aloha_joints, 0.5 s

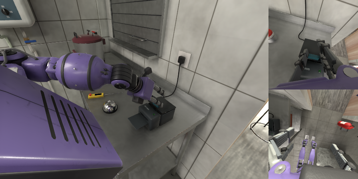R joints 147 50 -87 80 -64 97 -118, 608 10 325, 0 0 -100, 0 -100 0, 128. L joints -28 82 51 135 53 -47 -105, 505 405 133, 73 0 -68, 31 -89 33, 37. Torso joints 347. Camera 172 76 490, 44 71 -56, 85 -53 0
[-0.488, 1.435, 0.897, 2.361, 0.929, -0.822, -1.834, 0.29, 2.563, 0.874, -1.522, 1.399, -1.109, 1.689, -2.061, 1.00, 0.347]

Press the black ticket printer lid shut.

[-0.474, 1.391, 0.838, 2.382, 0.832, -0.778, -1.805, 0.25, 2.563, 0.873, -1.522, 1.399, -1.110, 1.689, -2.061, 1.00, 0.347]
